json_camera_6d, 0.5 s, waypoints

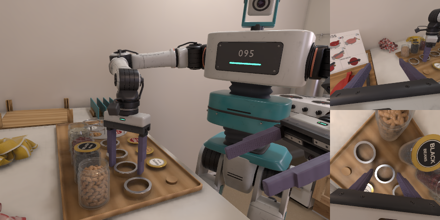R -118 168 638, -6 97 23, -93 -14 35, 87. L 144 97 361, -94 33 -13, -21 -24 95, 104. Base. Camera 348, 6 -97 -24
{"right": {"position": [-0.118, 0.168, 0.638], "rotation": [-0.371, 0.196, -0.908, -0.927, -0.142, 0.348], "gripper": 0.087}, "left": {"position": [0.144, 0.097, 0.361], "rotation": [-0.282, -0.912, -0.299, -0.214, -0.244, 0.946], "gripper": 0.104}, "base": [0.000, 0.000, 0.000]}

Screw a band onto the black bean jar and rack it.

{"right": {"position": [-0.118, 0.173, 0.639], "rotation": [-0.370, 0.195, -0.908, -0.927, -0.141, 0.348], "gripper": 0.055}, "left": {"position": [0.144, 0.097, 0.361], "rotation": [-0.282, -0.912, -0.299, -0.214, -0.244, 0.946], "gripper": 0.104}, "base": [0.000, 0.000, 0.000]}
